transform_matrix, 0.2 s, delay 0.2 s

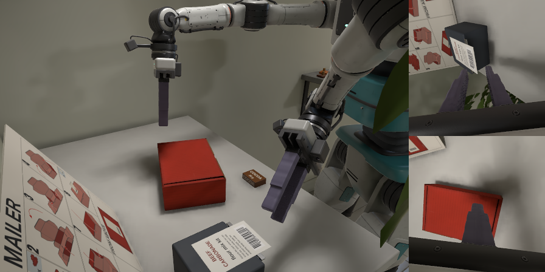R 641 -8 959, 7 21 -98, 13 -97 -20, 0. L 427 314 905, 56 61 -56, -52 -26 -81, 36. Base. Camera 586 718 1256, -7 -90 -43, -100 9 -2
right matrix: 0.989 0.126 0.073 0.641 0.109 -0.972 0.207 -0.008 0.097 -0.197 -0.976 0.959; gripper: 0.000
left matrix: 0.646 -0.518 0.560 0.427 -0.744 -0.264 0.615 0.314 -0.171 -0.813 -0.556 0.905; gripper: 0.036
base: 0.000 0.000 0.000

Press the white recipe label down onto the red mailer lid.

right matrix: 0.989 0.126 0.073 0.641 0.109 -0.972 0.207 -0.008 0.097 -0.196 -0.976 0.959
left matrix: 0.637 -0.522 0.568 0.451 -0.752 -0.255 0.608 0.327 -0.173 -0.814 -0.555 0.886
